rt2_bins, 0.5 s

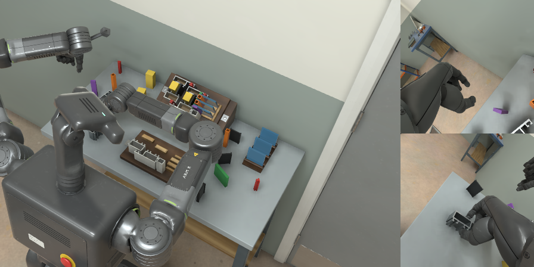R 397 223 35, 0 0 -100, 4 100 0, 9, tips 15 30 124, 15 64 125, 7 44 68, -10 40 59, -21 40 54. L 512 402 128, 0 0 -100, -37 -93 0, 13, tips 15 -27 124, 15 -67 125, 7 -43 74, -10 -40 66, -21 -39 60. Base. Camera -345 -509 1277, 57 27 -78, 50 -86 7

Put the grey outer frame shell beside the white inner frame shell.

0 130 119 149 127 128 97 255 128 128 128 128 128 128 128 128 125 128 129 126 128 129 126 128 128 128 128 128 128 220 128 128 128 128 128 128 128 128 128 128 128 128 128 128 128 128 128 128
